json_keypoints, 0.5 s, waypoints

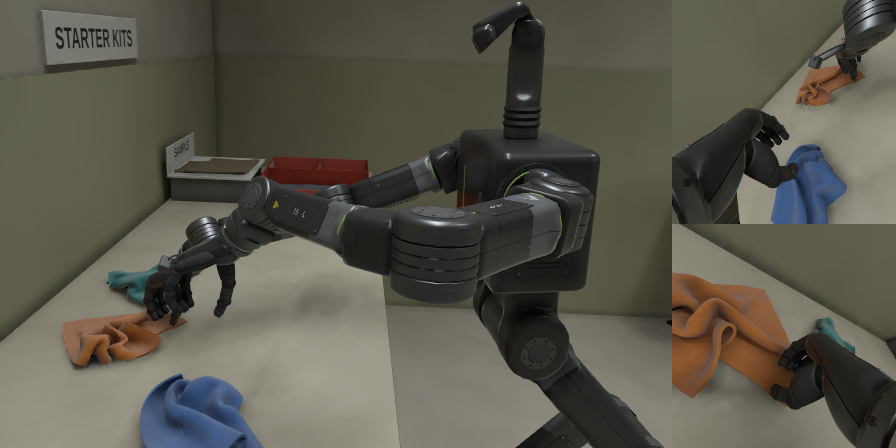R 692 -125 17, 2 -1 -100, 86 -51 3, 30, tips 15 24 124, 21 69 125, 4 69 125, -13 69 122, -28 72 109. L 557 173 183, 8 -3 -100, -94 32 -9, 39, tips 15 -20 124, 21 -74 125, 4 -74 125, -12 -75 122, -27 -77 109. Base. Camera 398 1085 602, -5 -96 -29, -100 4 4
{"right": {"points": [688.9, -123.6, 137.0, 670.6, -112.6, 16.4, 713.2, -137.9, 17.8], "thumb": [15.0, 24.3, 124.1], "index": [20.7, 69.0, 125.1], "middle": [4.1, 68.8, 124.8], "ring": [-12.7, 69.3, 121.6], "little": [-27.7, 71.8, 108.8]}, "left": {"points": [546.9, 177.1, 302.1, 529.2, 182.6, 179.9, 584.9, 163.9, 185.3], "thumb": [15.2, -19.9, 124.0], "index": [20.9, -73.9, 125.4], "middle": [3.8, -73.8, 124.9], "ring": [-12.4, -75.4, 122.0], "little": [-27.0, -77.2, 109.0]}, "base": [0.0, 0.0, 0.000]}

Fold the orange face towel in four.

{"right": {"points": [695.1, -127.4, 135.8, 682.9, -120.2, 15.3, 713.2, -138.1, 16.3], "thumb": [14.9, 30.6, 124.1], "index": [20.6, 60.7, 125.1], "middle": [4.1, 60.5, 124.8], "ring": [-12.7, 59.1, 121.7], "little": [-27.8, 62.9, 108.8]}, "left": {"points": [547.0, 176.9, 301.9, 529.3, 182.5, 179.7, 585.1, 163.9, 185.1], "thumb": [15.3, -19.5, 124.0], "index": [20.9, -74.7, 125.2], "middle": [3.8, -74.0, 124.9], "ring": [-12.4, -75.2, 122.0], "little": [-27.1, -77.0, 109.0]}, "base": [0.0, 0.3, 0.000]}
